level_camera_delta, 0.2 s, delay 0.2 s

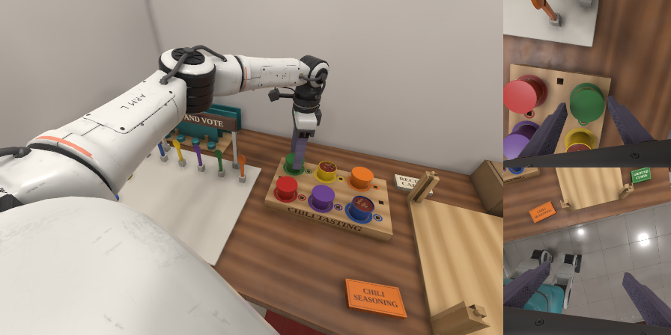R 340 140 -84, 0 100 0, 74 0 -68, 128. L 139 438 530, -1 100 0, 6 0 100, 72. Base. Head 43 42. Camera 526, 0 67 74, 100 0 0

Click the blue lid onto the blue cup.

R500500500 L458466455 B500500500
